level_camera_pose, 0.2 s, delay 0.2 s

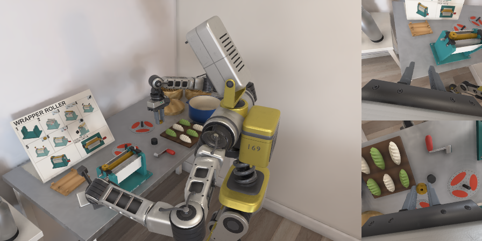R -112 811 1363, 6 99 -10, -63 -4 -78, 25. L -314 775 786, -36 71 61, 86 0 50, 36. Base. Camera 1794, 0 51 86, 100 1 0
R472703591506599490437496422025 L422694446464571561586500550036 B500500500

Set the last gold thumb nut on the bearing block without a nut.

R464697569506599490460493409000
